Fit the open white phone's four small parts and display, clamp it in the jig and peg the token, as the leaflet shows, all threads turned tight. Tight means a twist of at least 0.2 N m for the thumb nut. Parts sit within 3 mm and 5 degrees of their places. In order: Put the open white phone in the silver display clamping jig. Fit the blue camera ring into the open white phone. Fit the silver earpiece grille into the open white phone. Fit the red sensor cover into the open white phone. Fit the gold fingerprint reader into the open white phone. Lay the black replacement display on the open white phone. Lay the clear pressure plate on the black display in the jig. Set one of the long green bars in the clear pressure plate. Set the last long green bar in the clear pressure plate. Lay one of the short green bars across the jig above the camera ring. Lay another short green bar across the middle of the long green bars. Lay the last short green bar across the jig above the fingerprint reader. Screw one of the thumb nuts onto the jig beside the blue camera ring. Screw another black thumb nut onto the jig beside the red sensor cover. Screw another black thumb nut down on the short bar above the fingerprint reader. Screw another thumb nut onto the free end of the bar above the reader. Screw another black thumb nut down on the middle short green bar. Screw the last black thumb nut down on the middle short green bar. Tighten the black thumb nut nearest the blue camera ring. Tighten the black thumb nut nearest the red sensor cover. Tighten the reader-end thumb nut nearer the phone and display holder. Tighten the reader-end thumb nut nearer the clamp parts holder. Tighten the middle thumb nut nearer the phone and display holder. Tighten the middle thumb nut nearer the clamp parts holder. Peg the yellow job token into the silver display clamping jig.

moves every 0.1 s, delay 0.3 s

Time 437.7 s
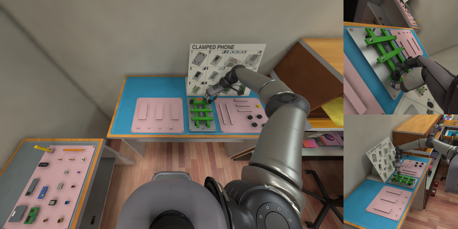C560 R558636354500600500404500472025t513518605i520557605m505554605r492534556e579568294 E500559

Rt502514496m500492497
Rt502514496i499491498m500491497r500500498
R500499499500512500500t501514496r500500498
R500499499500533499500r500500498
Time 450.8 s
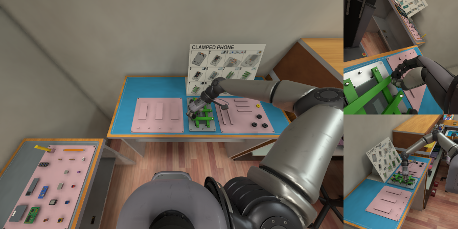C560 R530633326499600496406498467017t513524604i521554606m505553605r491536547e587554285 E500559

Rt502515496i497489497
hold
hold
hold
R499500499500500499500
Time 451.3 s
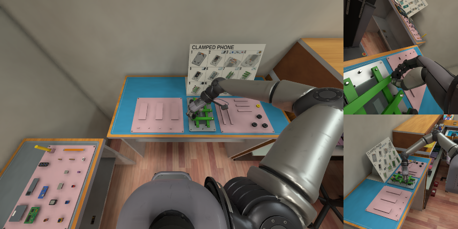C560 R530634327499600496406498467017t512524605i520554606m505553605r491536547e587554286 E500559

R499501499499500499500
R499502499
R500504500
R499505500
R499505499
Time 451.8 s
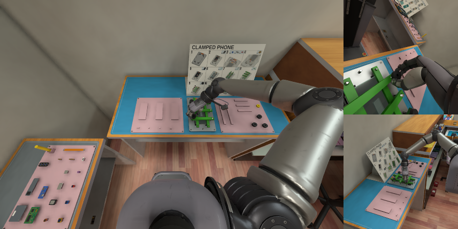C560 R530634327500600496406499467017t512524605i520554606m505553605r491536547e586554286 E500559

R499503499
hold
hold
hold
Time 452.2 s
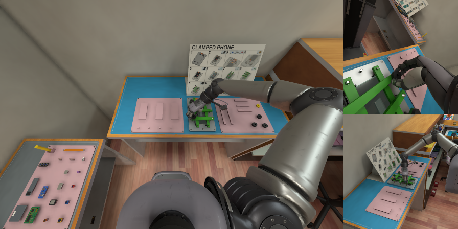C560 R530636327500600495406499467017t512524605i520554606m505553605r491536547e586555286 E500559

hold
R499501499
R500501500
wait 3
Rt501517495i498488496
R499501499t501518494i498487495e495493502
Re490488505
Rm500494498e485481506
